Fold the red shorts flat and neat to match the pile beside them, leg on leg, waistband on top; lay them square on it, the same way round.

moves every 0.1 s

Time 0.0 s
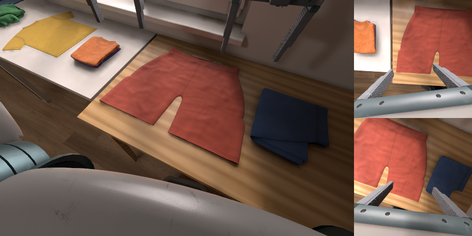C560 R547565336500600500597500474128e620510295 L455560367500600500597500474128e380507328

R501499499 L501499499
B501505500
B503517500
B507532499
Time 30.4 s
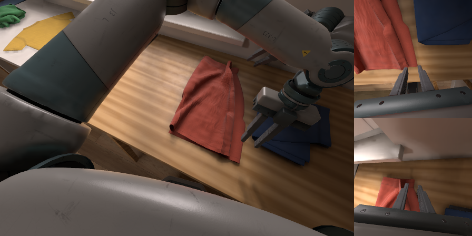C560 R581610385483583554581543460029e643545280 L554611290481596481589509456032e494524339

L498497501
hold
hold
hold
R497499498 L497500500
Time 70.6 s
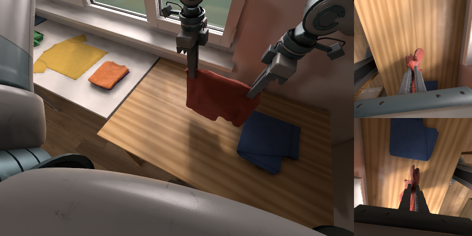C560 R561602330489599505456500410012e640527281 L513601354511599495544500590008e425510348

hold
hold
hold
hold
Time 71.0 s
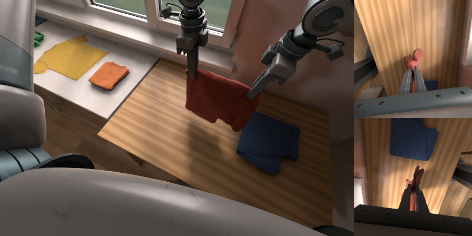C560 R562602331489599505456500410012e640527280 L513602354511599495544500590008e425509348

R499498498
hold
hold
hold
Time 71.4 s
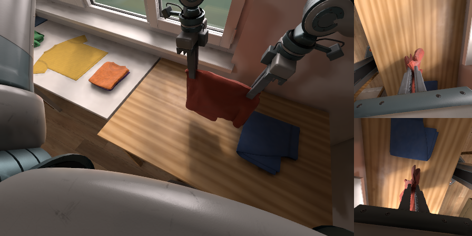C560 R561602331489599505456500410012e640527281 L513602354511599495544500590008e425509348

hold
hold
hold
hold
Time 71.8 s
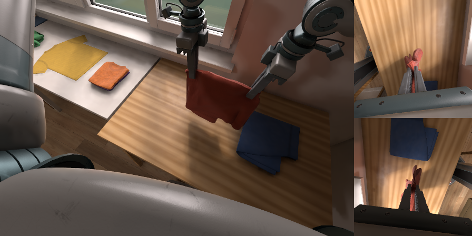C560 R561602330489599505456500410012e640527281 L513602354511599495544500590008e425509348

hold
hold
hold
hold
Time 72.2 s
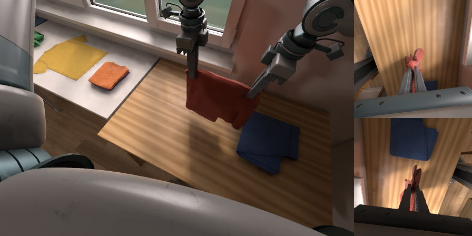C560 R561602330489599505456500410012e640527281 L513602354511599495544500590008e425509348

hold
hold
hold
hold
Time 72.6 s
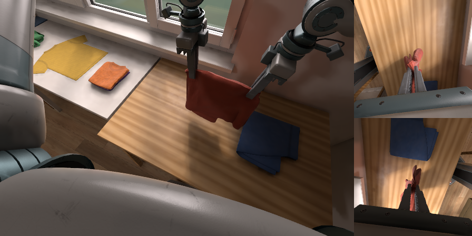C560 R561602330489599505456500410012e640527281 L513602354511599495544500590008e425509348

hold
hold
hold
hold
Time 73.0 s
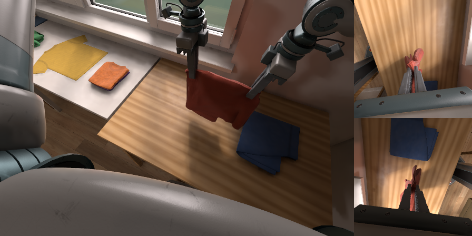C560 R561601330489599505456500410012e640527281 L513602354511599495544500590008e425509348

B500500497
B500500488
B500500474
B501501459
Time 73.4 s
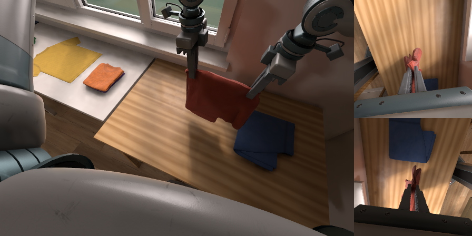C560 R562601330489599505456500410012e639526283 L513602354511599495544500590008e423509347

B501501447
B501501438
B501501431
B502501426
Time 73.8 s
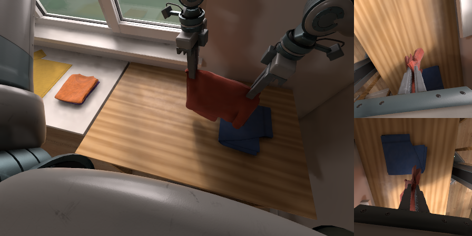C560 R561602330489599505456500410012e638527284 L513602354511599495544500590008e421509346

B501501425
B501501427
B501501433
B501501441
